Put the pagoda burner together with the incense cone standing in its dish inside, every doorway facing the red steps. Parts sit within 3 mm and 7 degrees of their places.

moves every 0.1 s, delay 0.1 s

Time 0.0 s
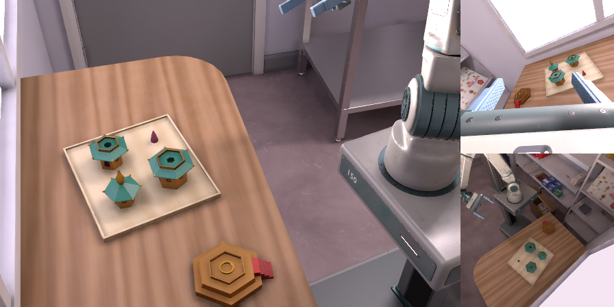C545 R535666521420519444455542579110e599591495

hold
R495502504501499501500
R487506510503496502500
R475512517506493502500
R464518521508491503500
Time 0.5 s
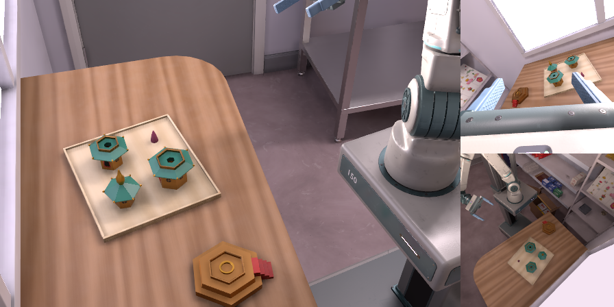C545 R532668524422520441451539578110e599592498

R458523520509490504500
R455526517509490504500
R455527512508491503500
R454528507508491503500
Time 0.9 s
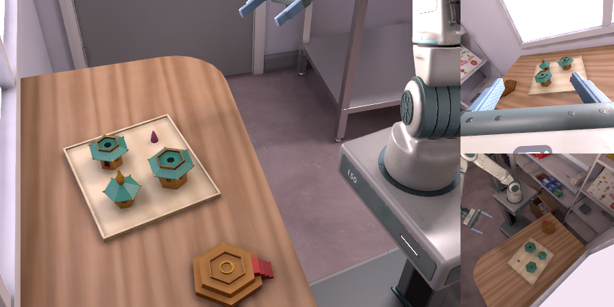C545 R514678532430524432438526574110e592602515

R454530503508491503500e474528528
R455531500508491502500e472529524
R456532496508492502500e469529519
R456532492508492502500e467528514
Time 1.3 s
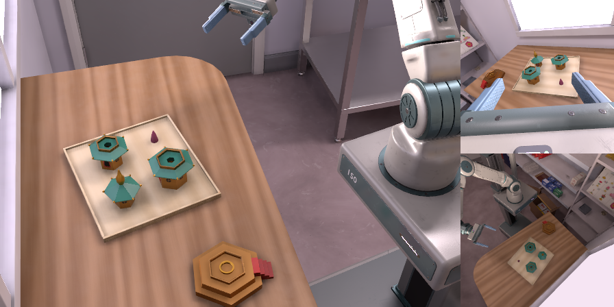C545 R494690532439529426427515566110e580615527

R458533488508491502500
R460534486508491502500
R462533484507491502500
R464531482507492502500
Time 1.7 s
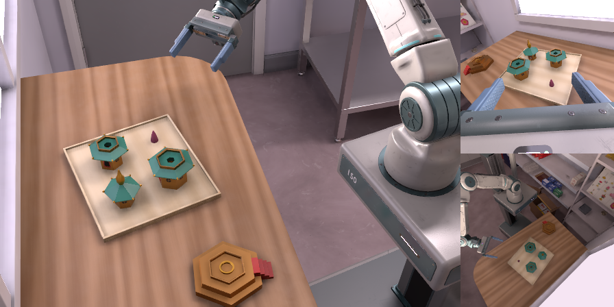C545 R476705527449536422418506557110e565627532

R471526483506493502500
R481518487504495501500
R491510494
R497503498
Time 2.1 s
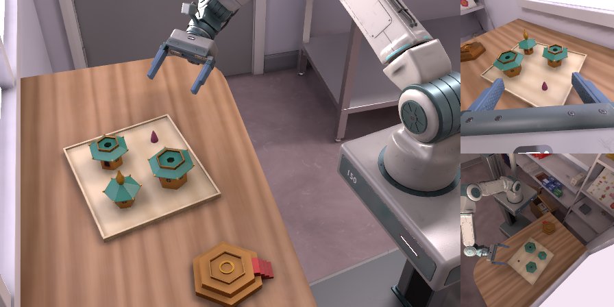C545 R466715521456540420413501549110e553637532

hold
hold
R500500500501500500472
R498503498503502499500
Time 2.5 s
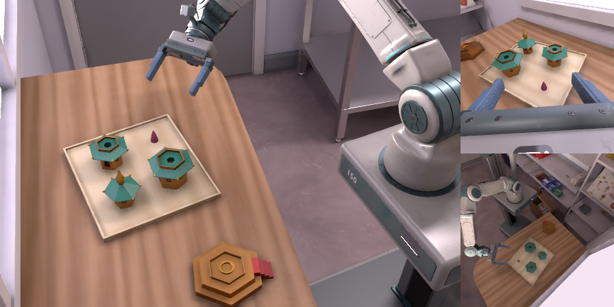C545 R465715521455541420413500549105e552637532

R496506495505504497465
R493509491509506494500
R492511490512508493472
R492513489512509492500
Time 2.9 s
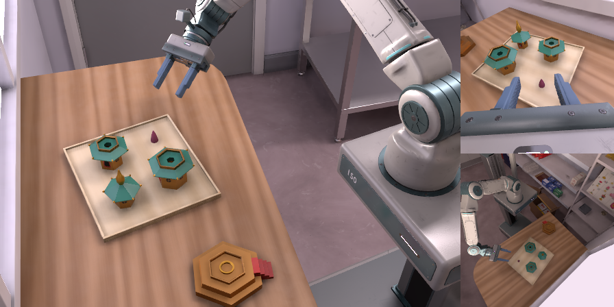C545 R463718518453551428416500555040e551633529

R492513490512510491500
R492513490512510490500
R493513490512509490500
R493513490511509490500
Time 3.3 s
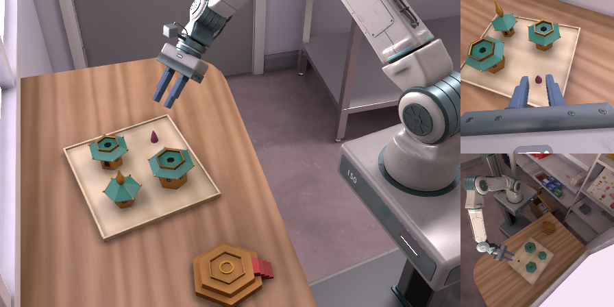C545 R460723514452567443424500565027e547625519

R493511491510508491500
R495508493507506493500
R497504496504504496500
R499502499502502498500
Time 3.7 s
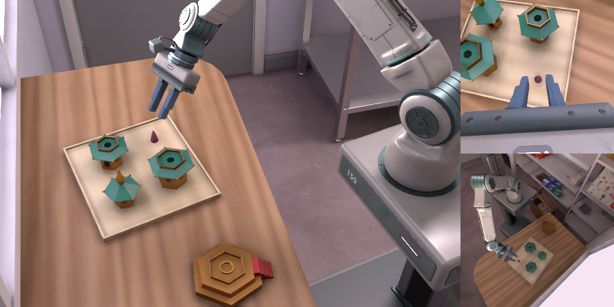C545 R457728510455579459432500573027e542620509

hold
R500500499
hold
hold
hold
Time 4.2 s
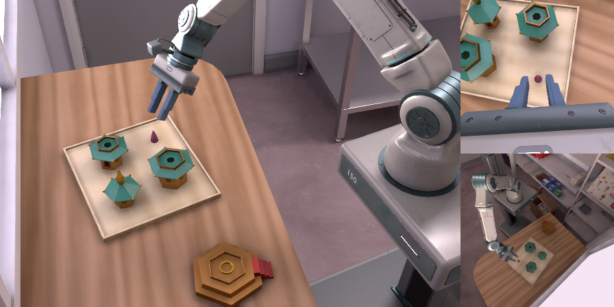C545 R457728510456581461433500574027e541619507

R496511496500500500497
R492522493
R492528492
R494527495
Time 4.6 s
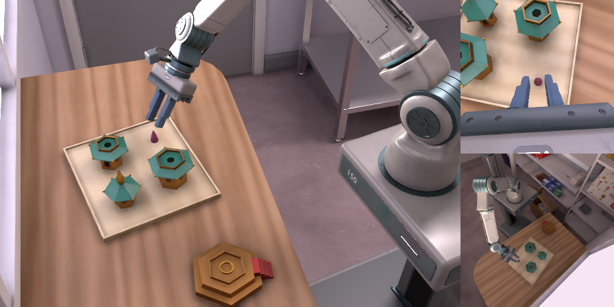C545 R455734508456581461433500574024e539623508

R497522497
R498516499
R499509499
R500504500
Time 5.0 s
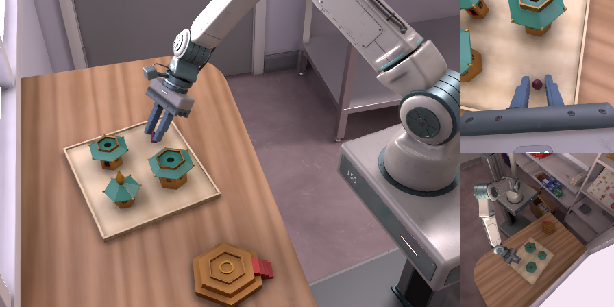C545 R454743507456581461433500574024e535629511

R500502500
hold
hold
R500500500500500500497
hold
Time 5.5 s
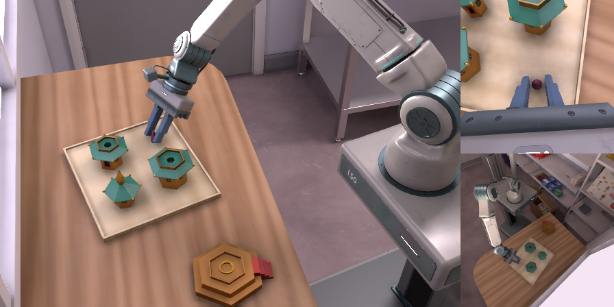C545 R453744507456581461433500574024e535630511

hold
R500499500500500500497
hold
R500500500500500500497
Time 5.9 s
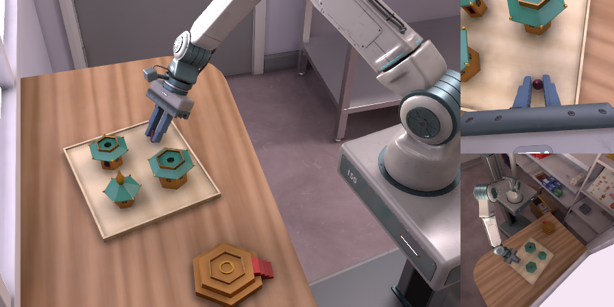C545 R453744507456581461433500574018e535630511

hold
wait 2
R501500499500500499497
hold
R500500500500500500500
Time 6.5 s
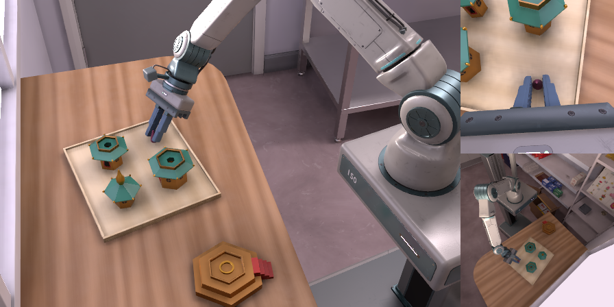C545 R454744507457581461433500574017e535630511

hold
hold
R500495499
R501488498500501500500e505491498
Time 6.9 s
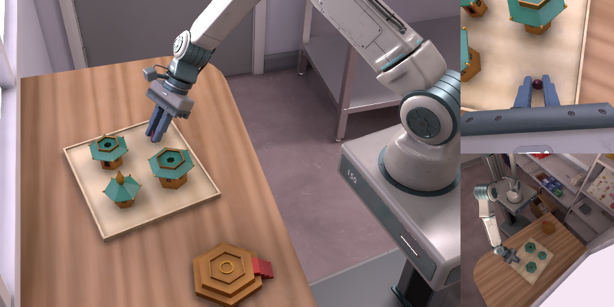C545 R454744507456581461433500574016e535630511

R505476490501504499500e511477489
R510466482502507498500
R514463471502508498500
R517466465502509498500
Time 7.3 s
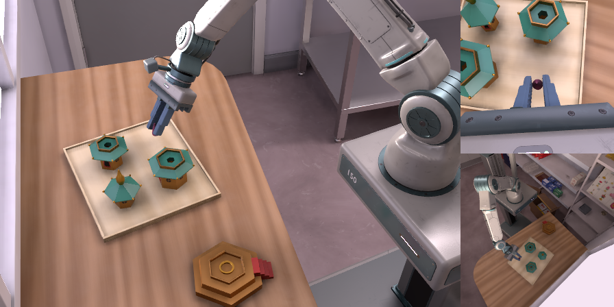C545 R456732502455582465439500579016e539621506

R520470461501510497500
R521473459501510497500
R521478458501510498500
R522482456501510498500
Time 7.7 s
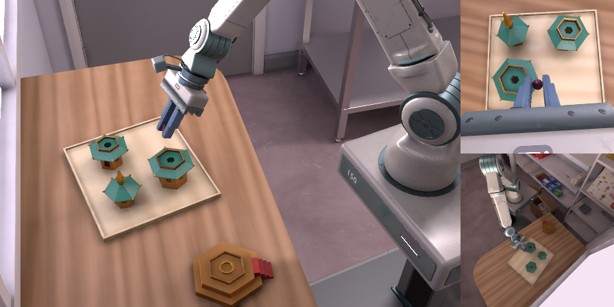C545 R465720485453584474451500587016e548605491

R523487455501510498500
R524491453501510498500
R524496453500510498500
R523499453500510498500
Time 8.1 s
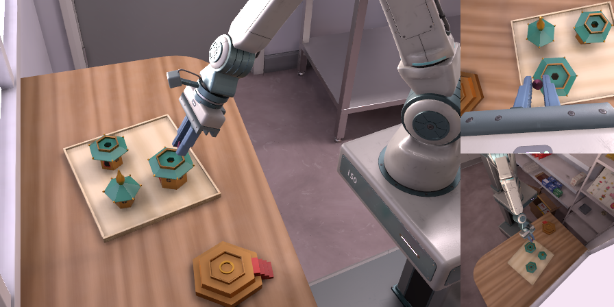C545 R475714465452586482465500594016e557595477

R523502453500510499500
R524505453500510499500
R524510456500510499500
R523513454500509500500
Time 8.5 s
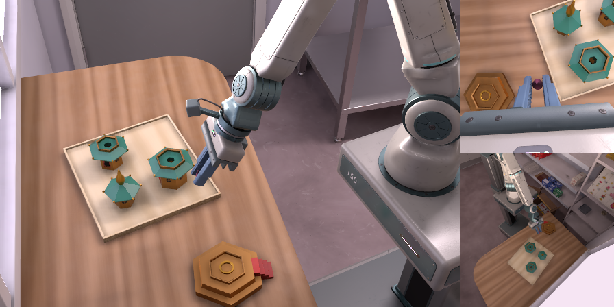C545 R485716445451587490480500598016e561592471

R522516454500510502500
R521519456500510503500
R520523458500510504500
R519524460500510506500
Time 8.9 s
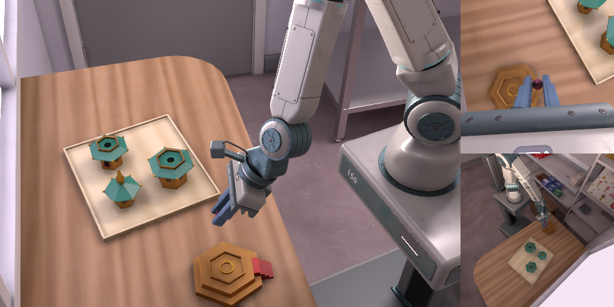C545 R494722428448585496492500600016e551597468

R516522466500509506500
R513518473500507504500
R508511484500504502500
R504506492500502501500
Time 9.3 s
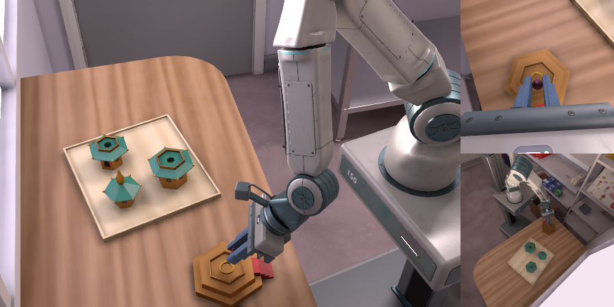C545 R501732412442581504506499600016e535608457

hold
R500501499
R500500500
hold
R499500501
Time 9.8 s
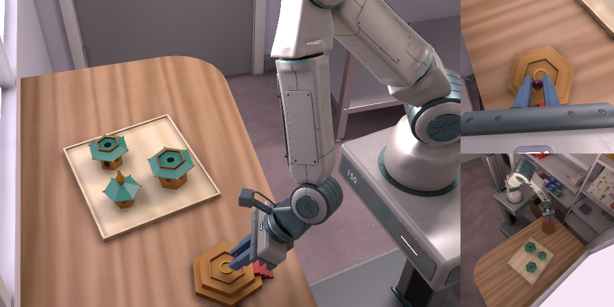C545 R502733411441581505507499600016e533610454

R495501502
R490503504
R490505505
R492507504499500500500
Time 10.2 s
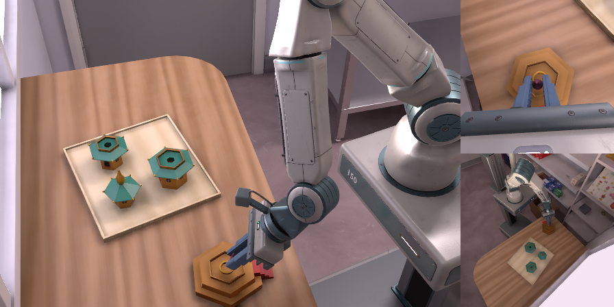C545 R500733412441581505507499600016e532611455

R495507502
R498507501
R499506500
R500506500
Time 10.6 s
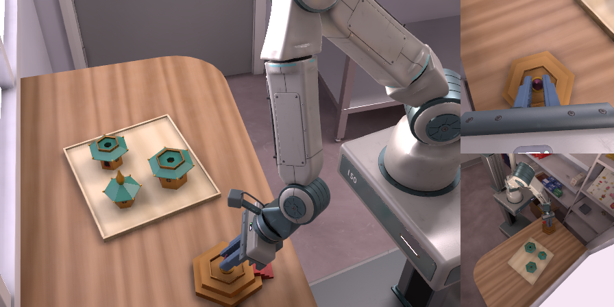C545 R497736413441581504507500600016e529613456

R500506500
R500504500
R500502500
hold
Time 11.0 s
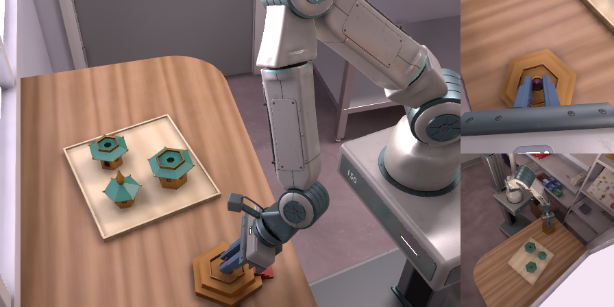C545 R497739413441581504507500600016e527615456

hold
R500501500500500500517
hold
hold
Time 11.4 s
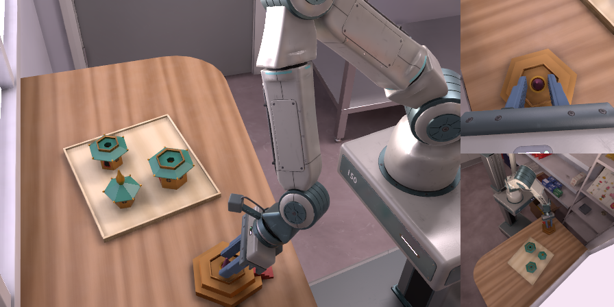C545 R497739413441581504507500600033e527616456

hold
hold
hold
R500493500
R499485502500502500500
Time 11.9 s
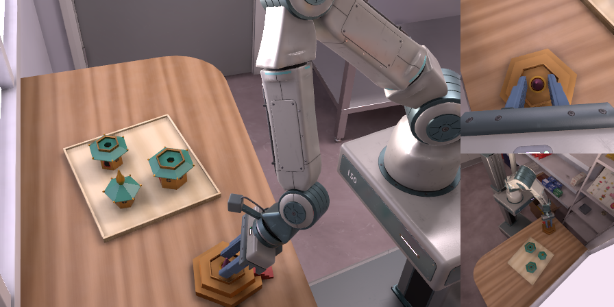C545 R497739413441581504507500600033e527616456

R496478511500509500500
R491477521500515500524
R486483528500518500500
R483491533500519500540e506495512
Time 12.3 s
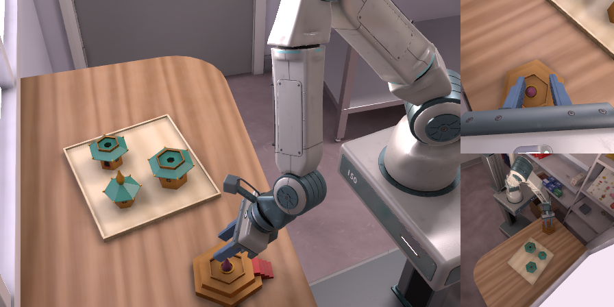C545 R495730419442581512522500598054e534608457

R482496536500519499525e501499513
R482496537500519500528e500500512
R482496536500519500500
R483497535500519500500
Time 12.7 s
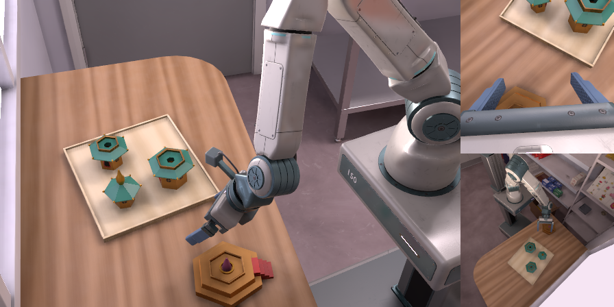C545 R487728434449581528548500588106e536607463

R483496535501519500500
R483496535501519500500
R483496535500519500500
R483496535500518500500e496506514
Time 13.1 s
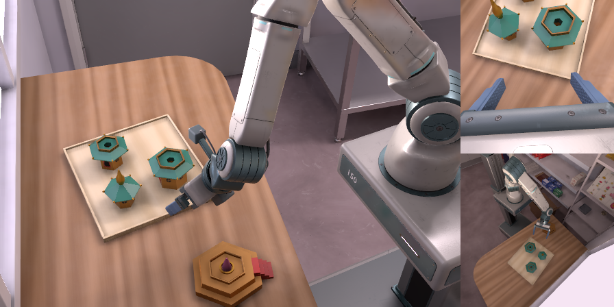C545 R480726449459581542571500570106e536608466

R484496535500518500500e494507514
R484497534500519500500e494508512
R484496533500518501500e493508511
R486497530500516500500e493509510
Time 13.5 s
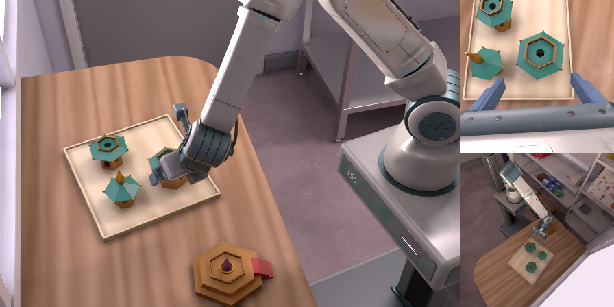C545 R473725464472581551588500548106e533610472

R489497524501513500500
R493499515501508500500
R497499506
R499499502500501500500
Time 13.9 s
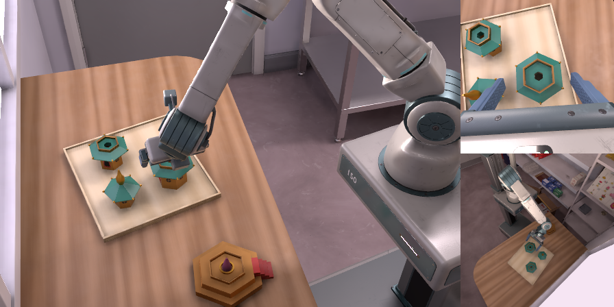C545 R469724473481581555594499533106e531613475

hold
hold
R499509506500500501494
R498519512
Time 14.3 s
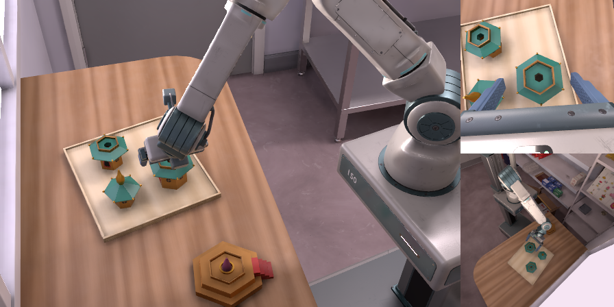C545 R468724473481581555594500533104e531613475

R497524512500500500497
R498523509
R499519505
R499515503
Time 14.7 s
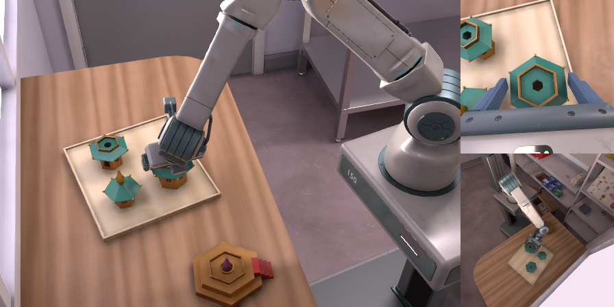C545 R467734478481581556595500533097e527618477

R500509501
R500505501
hold
hold
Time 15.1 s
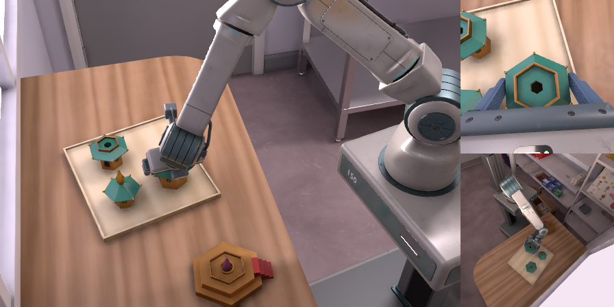C545 R467738479481581556594500533097e524621477

R500500500500500500494
hold
R500500500500500500494
hold
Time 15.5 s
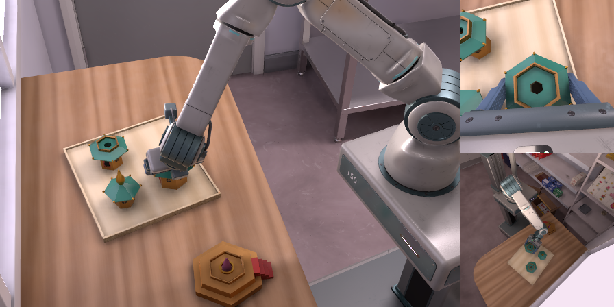C545 R467738479481581556594500533090e524621477

R500500500500500500494
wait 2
R500494499499500500500
R500489499498498500500e507493506
R500486498498492499500
R501486496497486498500
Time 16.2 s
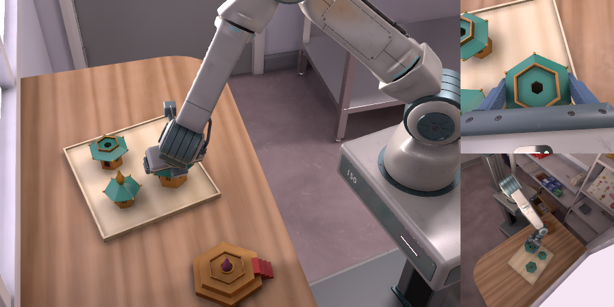C545 R467736478480582554594500534090e526620478

R502488493497482498500
R503490492497481499500
R503493492497481499500
R504494491498481498500
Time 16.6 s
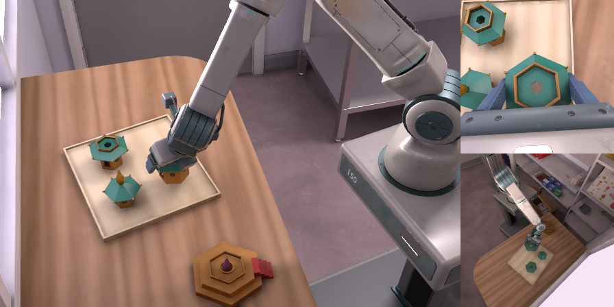C545 R468731476470584545583500555090e532613481

R505496489498481498500
R505496489498481498500e512492507
R506497490499481498500e512493508
R506497490499480499500
